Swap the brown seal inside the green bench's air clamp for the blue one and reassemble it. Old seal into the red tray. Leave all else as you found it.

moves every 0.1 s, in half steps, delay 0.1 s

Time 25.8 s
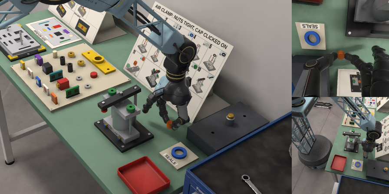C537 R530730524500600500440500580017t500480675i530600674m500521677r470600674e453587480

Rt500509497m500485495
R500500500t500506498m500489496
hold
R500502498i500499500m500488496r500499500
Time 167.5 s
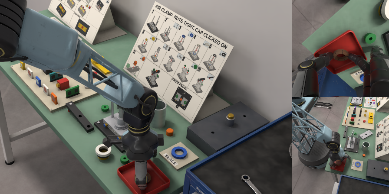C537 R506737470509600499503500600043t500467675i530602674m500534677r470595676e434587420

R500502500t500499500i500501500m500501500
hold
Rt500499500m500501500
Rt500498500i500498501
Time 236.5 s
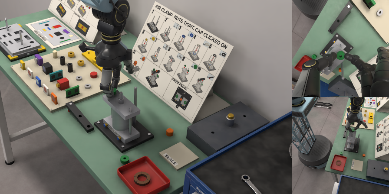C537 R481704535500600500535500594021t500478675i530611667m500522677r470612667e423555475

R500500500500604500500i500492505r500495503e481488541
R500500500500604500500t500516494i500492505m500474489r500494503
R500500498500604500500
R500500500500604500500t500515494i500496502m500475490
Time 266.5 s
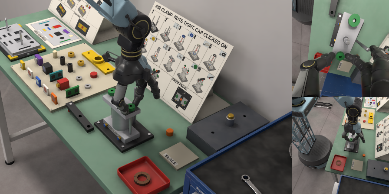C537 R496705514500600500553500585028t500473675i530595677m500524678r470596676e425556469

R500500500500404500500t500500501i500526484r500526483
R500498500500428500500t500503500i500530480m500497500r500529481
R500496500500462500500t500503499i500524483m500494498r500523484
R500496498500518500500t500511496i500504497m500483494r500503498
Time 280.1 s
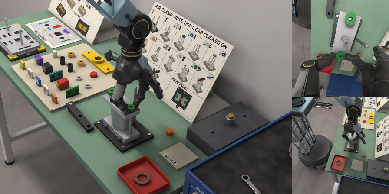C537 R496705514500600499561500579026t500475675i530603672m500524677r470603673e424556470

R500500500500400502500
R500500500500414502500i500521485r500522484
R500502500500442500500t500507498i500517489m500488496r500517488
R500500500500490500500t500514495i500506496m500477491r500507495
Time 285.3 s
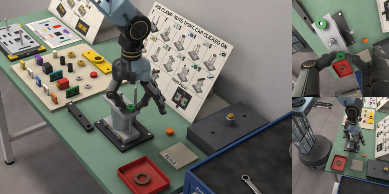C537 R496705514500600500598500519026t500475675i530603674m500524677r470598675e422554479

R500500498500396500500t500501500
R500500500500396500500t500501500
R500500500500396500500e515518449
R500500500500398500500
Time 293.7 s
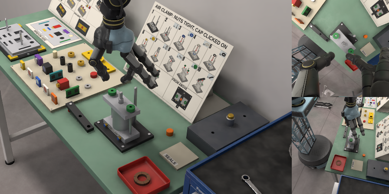C537 R481683523501600504599499487033t500471676i530619662m500527678r470618662e400540483

R399556560506440503500e501502496
R410582553507440505500i500501499
R429602540509442505500
R447616529509446505500i500501499
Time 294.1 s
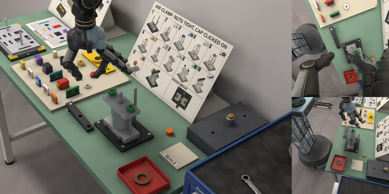C537 R460693536498600507595500530033t500470676i530624658m500527678r470624657e398540483

R468624518506458503500i500503498
R483618510505472503500
R493598505502486502500i500502498
R498572500i500501499
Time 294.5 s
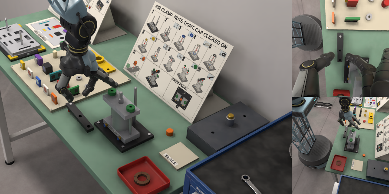C537 R452717540492599510581500558033t500470676i530624658m500527678r470624657e418551486

R500546500
R500526500
hold
R498502500
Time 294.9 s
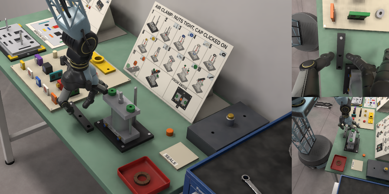C537 R452729540492599510580501560033t500470676i530625657m500527678r470624657e426557490

hold
hold
R500508500
R500516500
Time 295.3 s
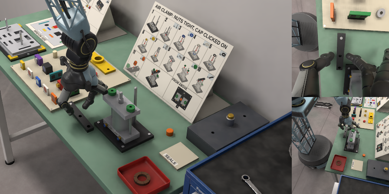C537 R452729540492599510580500560033t500470676i530625657m500527678r470624657e426558490

R502526500
R502530500
R500528500
R500520500t500502500m500498500
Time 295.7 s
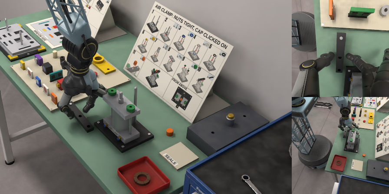C537 R452734540492599510580500560033t500470676i530625657m500527678r470624657e429561492

Rt500505500m500495500
Rt500505500
Rt500505500m500495500
Rt500505500m500495500
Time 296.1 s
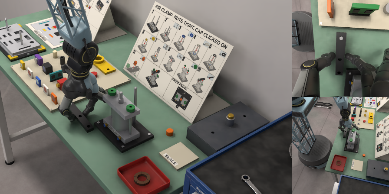C537 R452736540492599510580500560026t500474676i530625657m500523678r470624657e431562494

Rt500504499i500499501m500494498r500499500
Rt500512495i500494505m500481492r500496504
Rt500520491i500493506m500469485r500493506
R500498500t500522490i500493506m500467483r500492506
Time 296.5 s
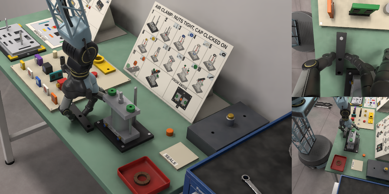C537 R452736540492599510580500560021t500476676i530623658m500521678r470623658e431562494

R500484500t500523490i500492506m500466483r500492506
R500464500t500522491i500492506r500492506
R500436500i500492506r500492505e461462467
R500412500500496500500i500492505r500492505e446450457
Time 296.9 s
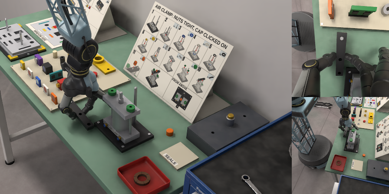C537 R452733540492599510580500560019t500478675i530614666m500520677r470614666e429560492

R504392497500476498500i500492505r500492505e434444448
R506382497497452496500i500493504r500492505e430448447
R513380494495430497500i500493504r500492505
R523382491495416497500
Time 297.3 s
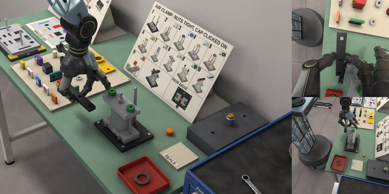C537 R452712540493599508569499572019t500478675i530605672m500520677r470604672e416549483

R538394483497412496500i500495502r500496502
R551406475497412494500
R568428468499414494500i500497501r500499500
R585458460499414494500i500496501m500465483r500499500
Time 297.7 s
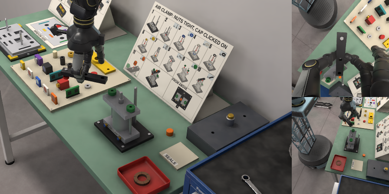C537 R459690537494600501515500599019t500478675i530598675m500520677r470597676e405543473

R594488453499416494500
R596516453501422494500i500498501r500497501e562548437
R585532458503434495500
R560538470501460496500
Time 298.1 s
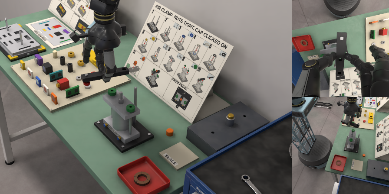C537 R478686528498600499456500590019t500478675i530594676m500520677r470596676e412549462

R536530483499482496500
R514514496
hold
R500500498
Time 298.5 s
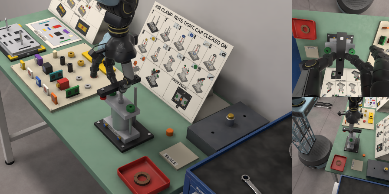C537 R487692523500600500440500580019t500478675i530595676m500520677r470594676e421555457

hold
hold
R500502500
R500512500500502502500
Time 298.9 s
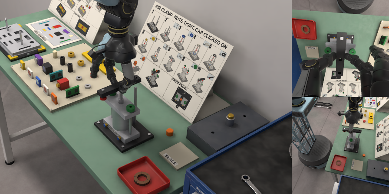C537 R487692523500600500440500580019t500478675i530595676m500520677r470594676e420555457

R500522502499502504500
R502524502499500504500
R500518502
R500514498
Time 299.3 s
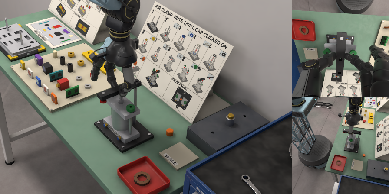C537 R487696523498600499440500580019t500478675i530595676m500520677r470594676e423558457

R500516498
R500518500
R500520500
R500518500
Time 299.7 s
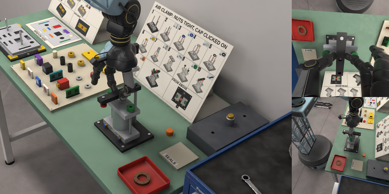C537 R487700523498600499440499580019t500478675i530595676m500520677r470594676e426559458

R500516500
hold
R498502500
hold
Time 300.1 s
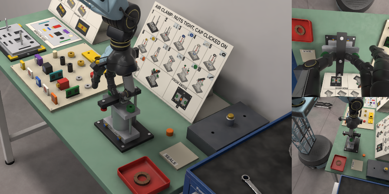C537 R487703523498600499440500580019t500478675i530595676m500520677r470594676e427561458

hold
R500500500t500516494m500473488
Rt500506498m500490497
Rt500499500m500500501
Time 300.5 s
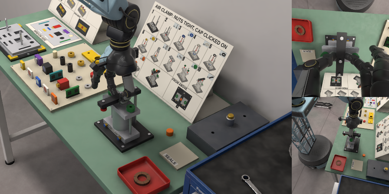C537 R487703523498600499440500580019t500478675i530595676m500520677r470594676e427561458

Rm500501500
Rt500499500
Rm500500499
Rt500497500m500502500
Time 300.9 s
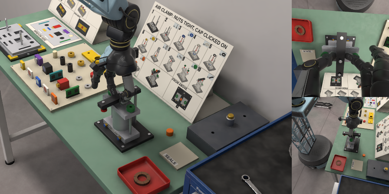C537 R487703523498600499440500580024t500476675i530595676m500523678r470594676e427561458

Rt500496500m500503500
hold
Rt500498500i500510495r500510495
R500498500i500519489m500501500r500517491
